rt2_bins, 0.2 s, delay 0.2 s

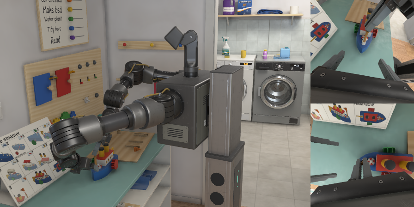R 477 174 138, 37 22 -90, 49 -87 -1, 7. L 453 276 105, 20 -76 -62, -97 -25 0, 101. Base. Camera -526 1385 792, 46 -85 -26, -88 -48 -2

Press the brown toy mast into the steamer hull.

0 128 128 130 128 128 128 255 128 128 128 128 128 128 20 128 128 128
